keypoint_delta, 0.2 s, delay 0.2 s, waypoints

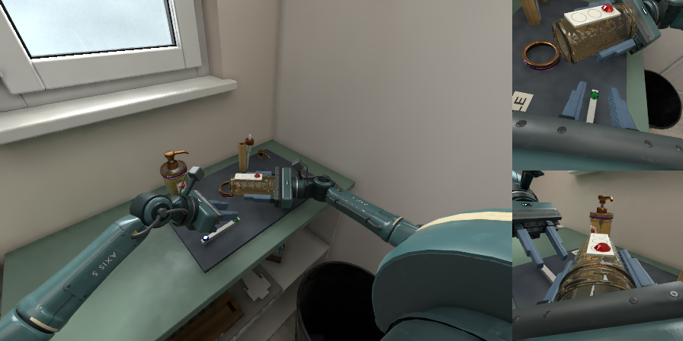R -19 412 492, -100 2 8, 7 -29 95, 65. L -73 429 411, 60 58 54, 67 0 -75, 34. Base. Head -31 36. Camera 501, 0 59 81, 100 0 0

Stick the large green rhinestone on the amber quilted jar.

R501500500500497508499503494 L499512500501499500502499500
